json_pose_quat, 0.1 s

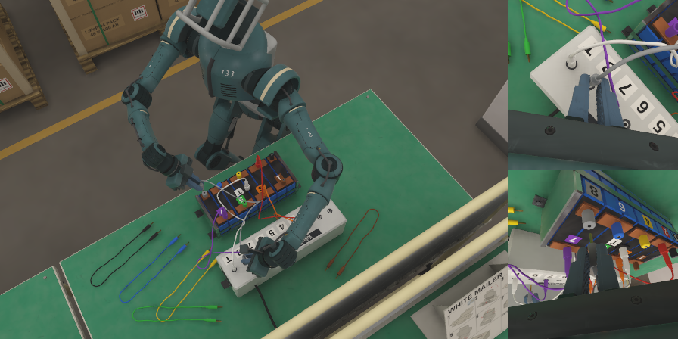R 422 184 179, -29 50 -82, -86 -51 -1, 10. L 503 477 174, 20 -53 -82, -93 -36 0, 10. Base. Camera 776 837 1617, -32 -34 -88, -67 74 -4
{"right": {"position": [0.422, 0.184, 0.179], "rotation": [0.152, -0.829, 0.471, 0.260], "gripper": 0.010}, "left": {"position": [0.503, 0.477, 0.174], "rotation": [0.170, 0.785, -0.542, 0.247], "gripper": 0.010}, "base": [0.000, 0.000, 0.000]}

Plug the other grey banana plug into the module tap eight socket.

{"right": {"gripper": 0.000}, "left": {"rotation": [0.169, 0.785, -0.542, 0.246], "gripper": 0.000}}
